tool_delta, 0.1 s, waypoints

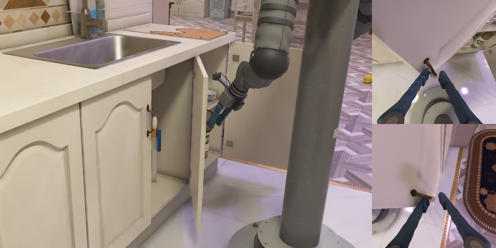R 585 564 2106, -57 82 4, 7 0 100, 27. L 124 568 1520, -39 84 38, 69 0 72, 27. Camera 1124, 1 36 93, 100 -3 0

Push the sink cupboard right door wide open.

R476500470500500501500 L479486478501500499501
